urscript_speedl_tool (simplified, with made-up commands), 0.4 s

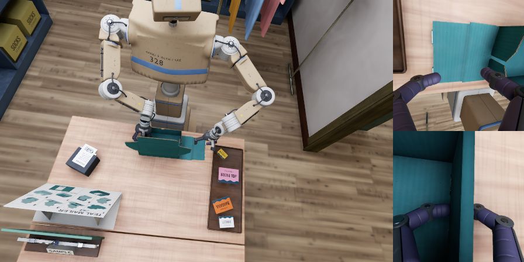R -176 1298 504, -18 84 -51, -98 -17 6, 5, tips 0 -18 128, 0 4 130. L 188 1212 491, -30 95 -1, -95 -30 -8, 57, tips 0 41 142, 0 -32 132. Base. Camera 1303, 11 90 42, 99 -13 0

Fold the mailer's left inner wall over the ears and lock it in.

right: speedl(in_tool([0.002, 0.000, -0.003, -0.02, 0.01, -0.02]), a=5)
right: rq_move(255)
right: set_thumb([0.000, 0.000, 0.000])
right: set_index([0.000, 0.000, 0.000])
left: speedl(in_tool([0.011, -0.051, 0.069, 0.02, 0.03, 0.28]), a=5)
left: rq_move(159)
left: set_thumb([0.000, -0.003, -0.002])
left: set_index([0.000, 0.003, 0.001])
set_base([0.000, 0.000, 0.000])
